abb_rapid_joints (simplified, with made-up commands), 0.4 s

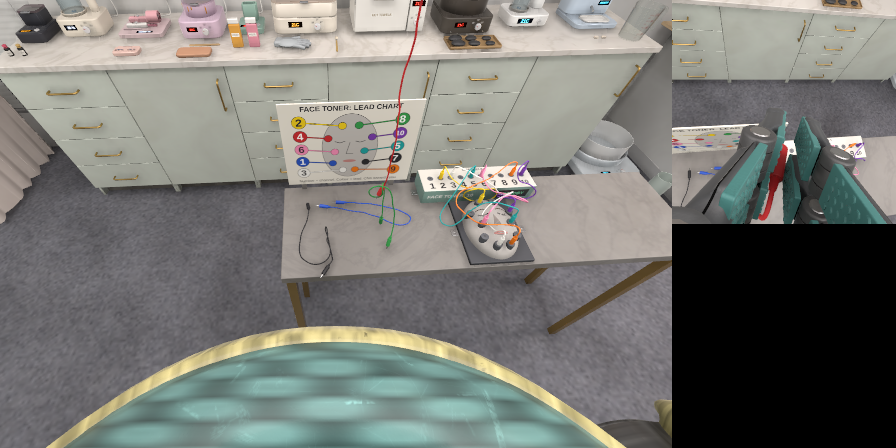R joints 143 38 70 105 94 86 77, 732 -144 741, 62 -17 -77, -27 -96 0, 11. Torso joints 789. Base. Camera 123 1 809, 60 0 -80, 0 -100 0
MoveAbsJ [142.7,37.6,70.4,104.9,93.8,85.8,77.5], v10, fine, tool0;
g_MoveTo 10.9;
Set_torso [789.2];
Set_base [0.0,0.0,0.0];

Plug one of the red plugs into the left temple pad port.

MoveAbsJ [142.7,37.5,70.3,104.8,93.8,85.8,77.5], v10, fine, tool0;
g_MoveTo 1.9;
